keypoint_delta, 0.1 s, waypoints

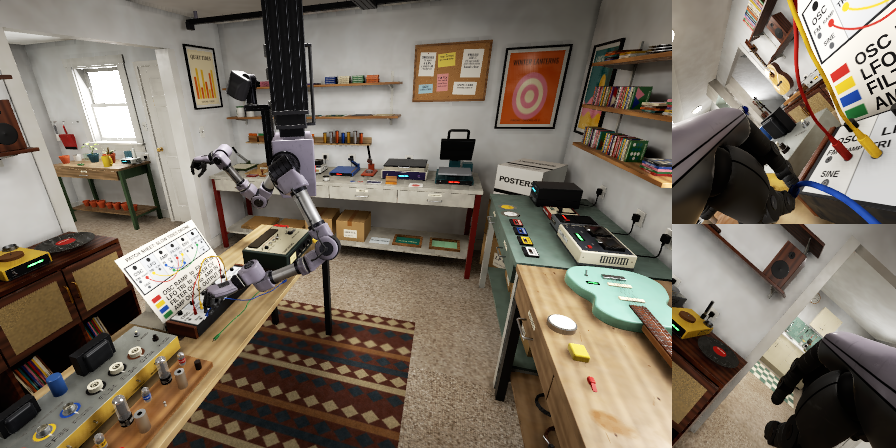R -802 420 1812, -46 87 15, -86 -49 17, 7, tips 15 31 124, 22 62 125, 5 44 74, -11 40 66, -27 38 60. L -513 769 1021, -41 85 -32, 75 51 41, 0, tips 10 -39 124, 21 -53 126, 5 -44 64, -12 -42 57, -28 -40 52. Base. Camera 1678, -1 38 92, 100 3 0

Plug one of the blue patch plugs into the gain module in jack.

R500501500504501498496497500t500500500i500500500m500500500r500500500l500500500 L501485486503513564505519555t508478491i498522489m500499498r500500500l500500500 B500500500
